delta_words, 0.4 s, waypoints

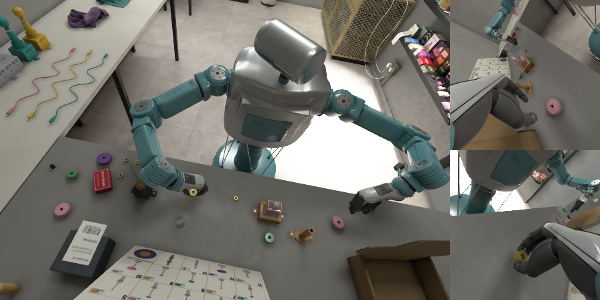R -37 758 323, -1 100 -4, 98 2 20, 19, tips 16 28 124, 24 62 126, 6 63 125. L 530 679 246, 2 95 -31, 100 -2 1, 17, tips 15 -24 124, 15 -69 125, 7 -43 74. Base. Camera 806, 9 82 56, 99 -10 0

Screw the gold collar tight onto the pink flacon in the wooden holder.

R right 66 up 71 near 12 tipnear 10 ccw 7 close 15t501517495i498490497m500492497 L right 0 open 1t500500500i500500500m500500500 B500500500
